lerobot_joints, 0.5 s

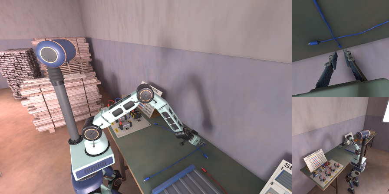R joints 20 52 -8 94 -58 -27 -137, 719 -227 67, 77 1 -64, -1 100 0, 27. Torso joints 369. Base. Camera -15 -695 818, 45 78 -43, 86 -50 -2
{"j1.pos": 20.1, "j2.pos": 52.1, "j3.pos": -7.7, "j4.pos": 94.4, "j5.pos": -58.4, "j6.pos": -27.4, "j7.pos": -136.5, "grip.pos": 19, "t1.pos": 368.9, "forward.pos": 0.0, "left.pos": 0.0, "turn_left.pos": 0.0}

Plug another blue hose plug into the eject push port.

{"j1.pos": 21.1, "j2.pos": 59.6, "j3.pos": -6.0, "j4.pos": 84.6, "j5.pos": -64.9, "j6.pos": -26.9, "j7.pos": -132.1, "grip.pos": 19, "t1.pos": 368.9, "forward.pos": 0.0, "left.pos": -0.2, "turn_left.pos": 0.0}
